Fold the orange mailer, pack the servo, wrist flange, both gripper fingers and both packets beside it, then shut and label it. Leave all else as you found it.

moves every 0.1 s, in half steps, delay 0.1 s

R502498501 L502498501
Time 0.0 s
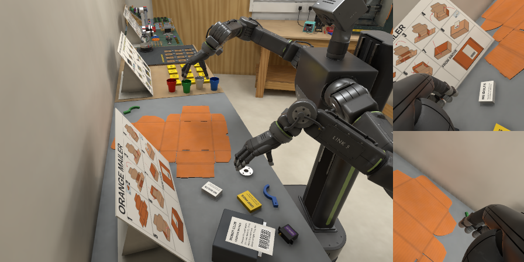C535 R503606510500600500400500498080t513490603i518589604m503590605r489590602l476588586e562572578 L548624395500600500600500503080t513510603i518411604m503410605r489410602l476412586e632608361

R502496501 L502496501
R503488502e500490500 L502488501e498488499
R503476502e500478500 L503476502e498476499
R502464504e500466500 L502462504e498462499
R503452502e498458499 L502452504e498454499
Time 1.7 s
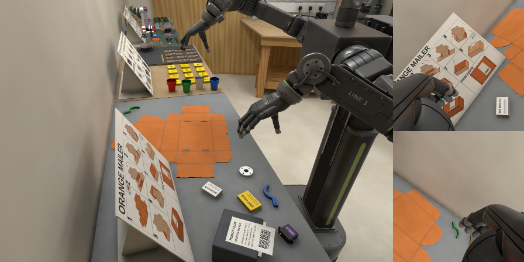C535 R503576510500600500400500498080t513490603i518589604m503590605r489590602l476588586e562543577 L548594395500600500600500503080t513510603i518411604m503410605r489410602l476412586e632579361

R502450504e498452499 L502448501e498448499
R501450503e498452499 L501448503e498446499
R502448501e498450499 L501448503e498446499
R503448502e498448499 L503448502e498446499
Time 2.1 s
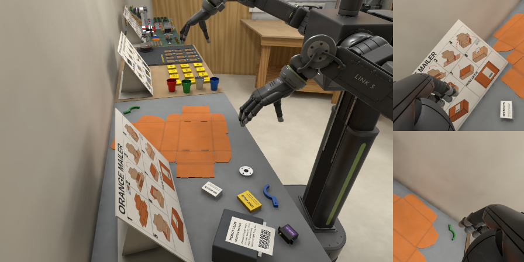C535 R503567510500600500400500498080t513490603i518589604m503590605r489590602l476588586e562534577 L548585395500600500600500503080t513510603i518411604m503410605r489410602l476412586e632570361

R503448502e500448500 L503448502e500446500
R503450502e500450500 L503450502e500446500
R503456502e498454499 L503456502e500450500
R503468502e497462501 L501466503e502458501
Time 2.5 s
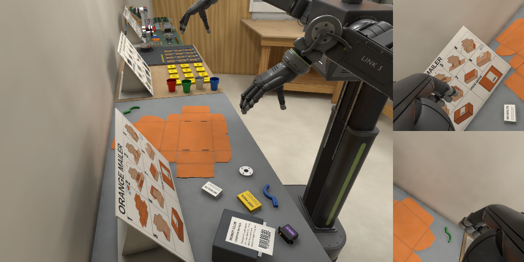C535 R503558510500600500400500498080t513490603i518589604m503590605r489590602l476588586e562525577 L548576395500600500600500503080t513510603i518411604m503410605r489410602l476412586e632560361

R501480503e497476501 L501478503e498474499
Le501486498
L503496502
hold
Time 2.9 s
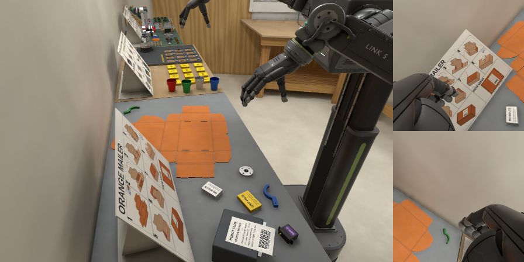C535 R502554510500600500400500498080t513490603i518589604m503590605r489590602l476588586e562520578 L547571395500600500600500503080t513510603i518411604m503410605r489410602l476412586e632555361

hold
hold
hold
B504498500
B514492498
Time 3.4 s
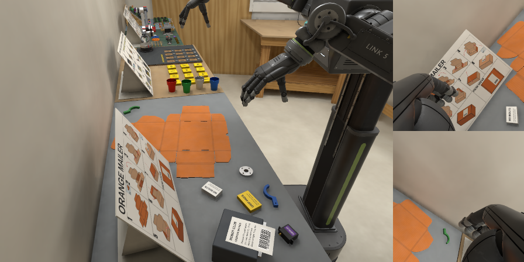C535 R502554510500600500400500498080t513490603i518589604m503590605r489590602l476588586e562520578 L548571395500600500600500503080t513510603i518411604m503410605r489410602l476412586e632555361

B525484497
B532480496
R490506513 B531481497
B521487498
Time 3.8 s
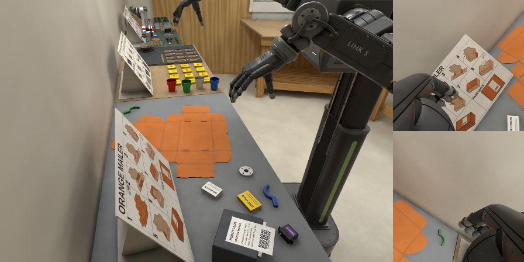C535 R494553516500600500400500498080t513490603i518589604m503590605r489590602l476588586e553520584 L538571401500600500600500502080t513510603i518411604m503410605r489410602l476412586e621554366

hold
hold
hold
hold
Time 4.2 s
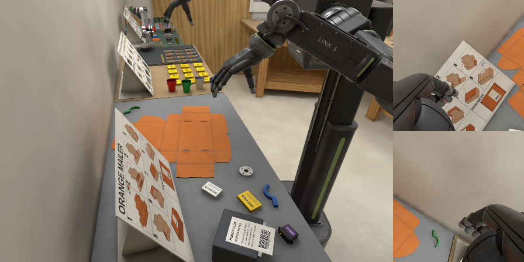C535 R488554521500600500400500499080t513490603i518589604m503590605r489590602l476588586e548520588 L531571406500600500600500502080t513510603i518411604m503410605r489410602l476412586e617556370

hold
hold
hold
hold
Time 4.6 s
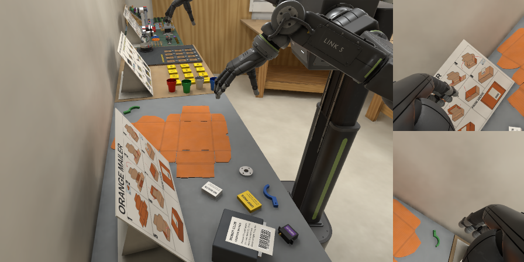C535 R487554521501600500400501499080t513490603i518589604m503590605r489590602l476588586e548520587 L531572405500600500600500501080t513510603i518411604m503410605r489410602l476412586e616554369

hold
hold
hold
hold
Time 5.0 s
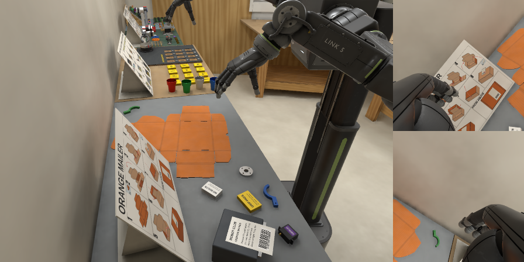C535 R489553520500600500400500499080t513490603i518589604m503590605r489590602l476588586e548520587 L532571405500600500600500502080t513510603i518411604m503410605r489410602l476412586e616555370

hold
Ri499500500m500489500r500496501
Ri497500500m500467492r500476499l501487505
Ri496500500m501453473r501450481l504461502
